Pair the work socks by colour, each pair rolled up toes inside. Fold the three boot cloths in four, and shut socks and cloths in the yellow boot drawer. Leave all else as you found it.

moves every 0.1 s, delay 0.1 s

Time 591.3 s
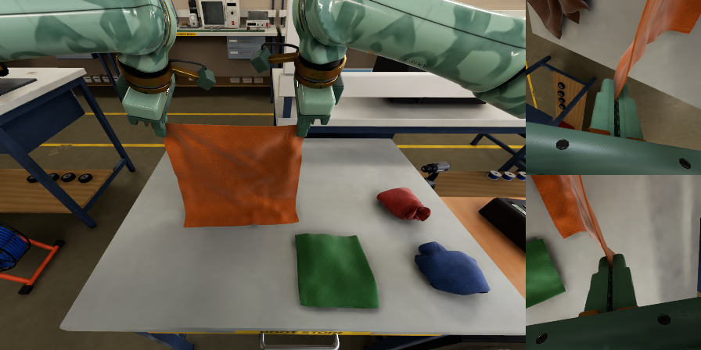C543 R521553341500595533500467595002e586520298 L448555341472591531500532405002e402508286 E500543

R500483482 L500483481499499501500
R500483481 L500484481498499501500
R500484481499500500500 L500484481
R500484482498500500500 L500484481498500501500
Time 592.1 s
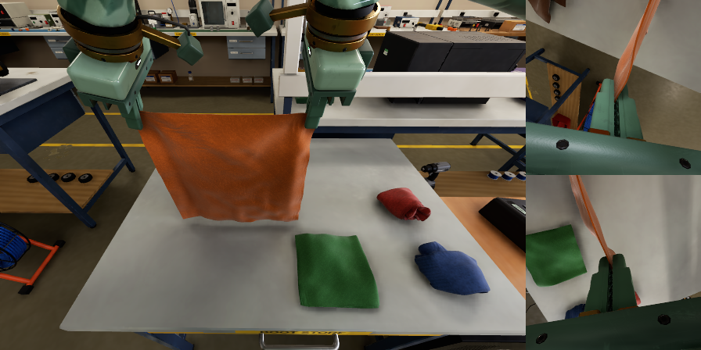C543 R521539325500596529500471596002e589506292 L448541325469591527501529404002e401496276 E500543

R500488485 L501489484499500501500
R500492489499500500500 L501492489
R500496495
hold
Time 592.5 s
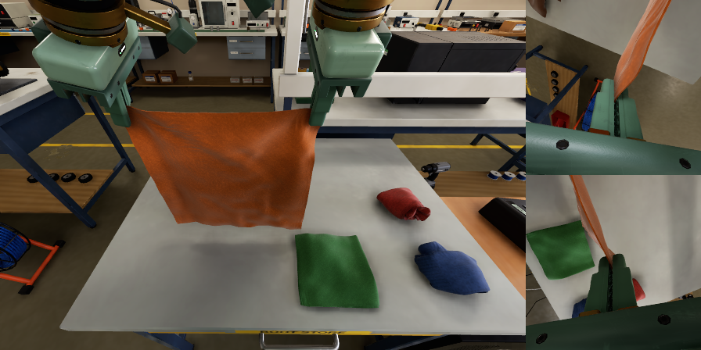C543 R521535320500596528500472596002e589501289 L449536319469591527501528404002e401491272 E500543

hold
L500499499
hold
hold
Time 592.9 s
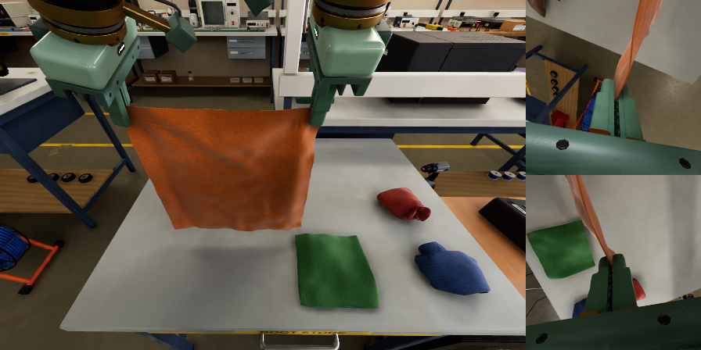C543 R521535320500596528500472596002e589500289 L449536319468591526501528404002e401491272 E500543

hold
hold
hold
hold
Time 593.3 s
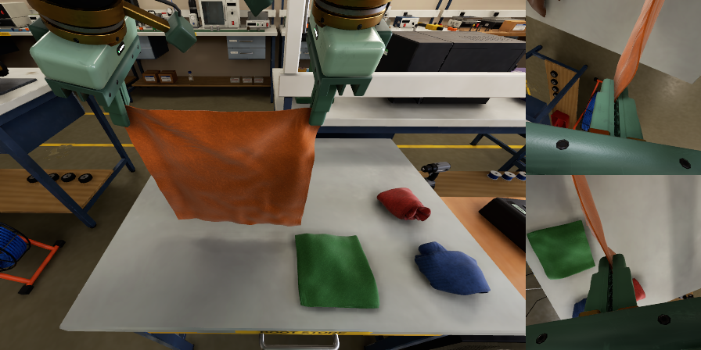C543 R521535320500596528500472596002e589500289 L449536319469591526501528404002e401491272 E500543

hold
hold
hold
hold
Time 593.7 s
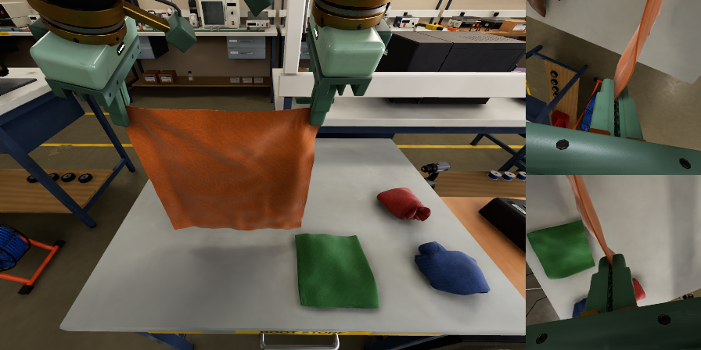C543 R521535320500596528500472596002e589500289 L449536319469591526501528404002e401491272 E500543

hold
hold
hold
R500503503 L500503503
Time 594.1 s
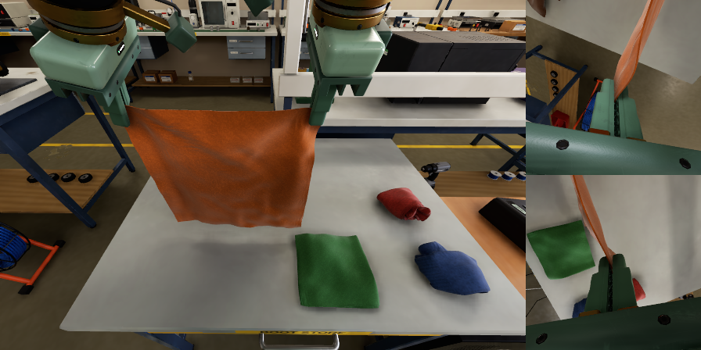C543 R521535320500596528500472596002e589500289 L449536319469591526501528404002e401491272 E500543

R501507507 L500507508
R501512512 L500511513
R500514515501500501500e499516509 L499513515501500499500
R500513516e498518510 L499513517
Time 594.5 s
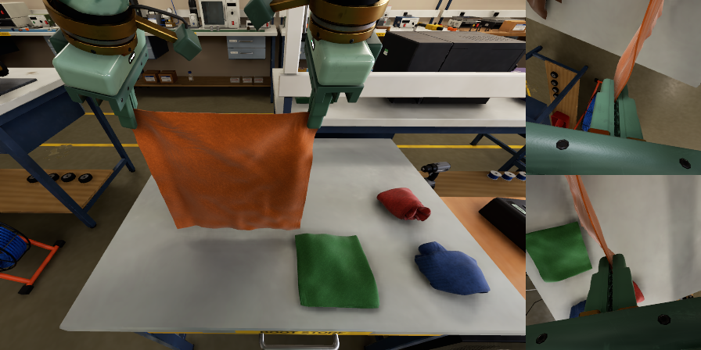C543 R521540324500596528500472596002e589505292 L448541324469591527501528404002e401494276 E500543

R500512517502500500500 L499512518502500499500
R500511519 L500511519
R500510520502500500500 L501510519501501499500e502516513
R500510519 L500510519501501499500
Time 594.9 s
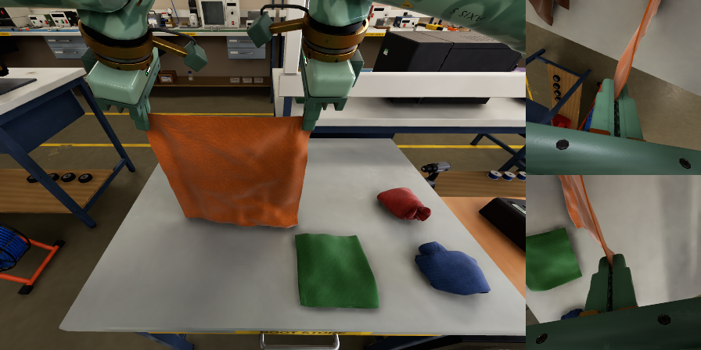C543 R521544332500596529500471596002e588510294 L448545331470591528501529404002e402498279 E500543

R500511518 L500511519502500499500
R500512517502500500500 L500512517502500499500
R500513517 L500513517
R500514517 L500514516501501499500
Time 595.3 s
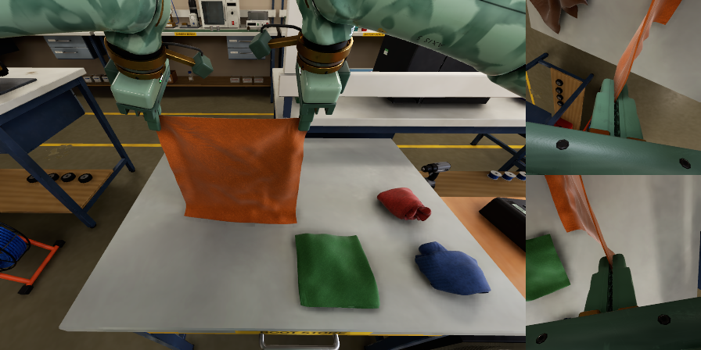C543 R521549340500595531500469595002e586516297 L448551340471591529501531405002e403505284 E500543

R500514516501500500500 L501515516
R500514515502500500500 L500515516502500499500
R500515515 L500515515
R500515515502500500500 L500515515502500499500
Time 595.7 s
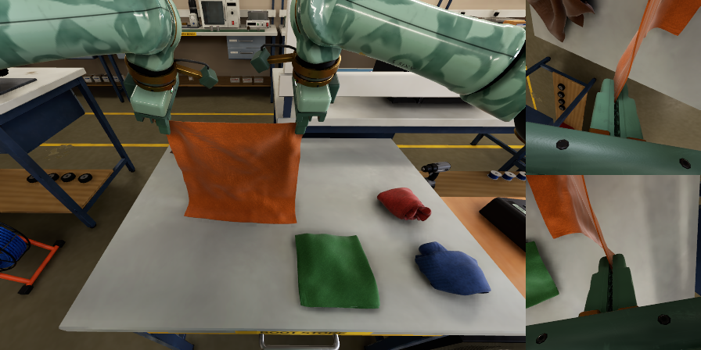C543 R521556347500595532500468595002e584522299 L448557347472591531501532405002e404511288 E500543

R500515516 L500515515
R500515515502500501500 L500515515502501499500
R500515515 L500515515
R500515515502500500500 L500516515
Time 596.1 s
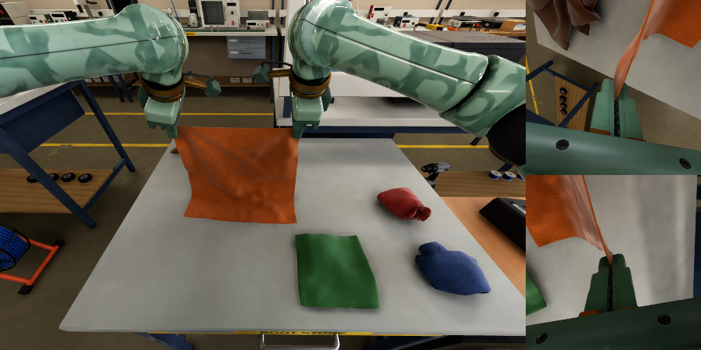C543 R521563354499594534500466594002e583528301 L448565354474591533501534406002e405517291 E500543

R500516515 L500516515502500500500
R500516514502500500500 L500516514502500499500
R500515514 L500516514502500499500
R500516513502500500500 L500517514502501499500
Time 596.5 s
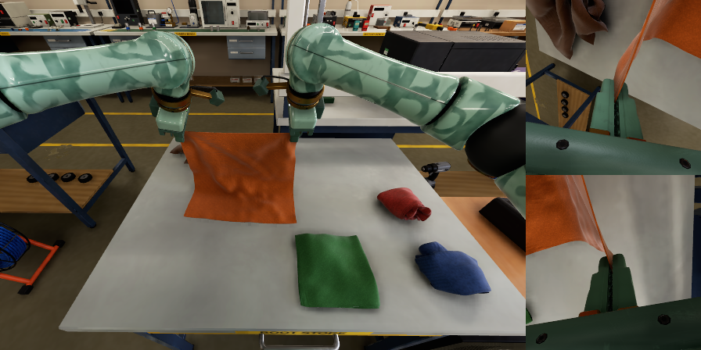C543 R521570361500593536500464593002e580534302 L448572361474590534501536407002e407523294 E500543

R500517513502500500500 L500517514
R500517513502500500500 L500516513502500500500
R500516513502500500500 L500516512502500499500
R500513510502500500500 L501513510502500499500
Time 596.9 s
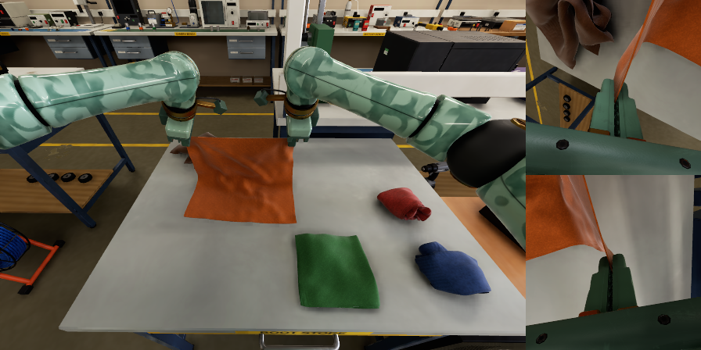C543 R521578367500593537500463593002e578539303 L448580367475590536500537407002e410528296 E500543

R500508506 L500508507
R500503502 L500504502
hold
hold
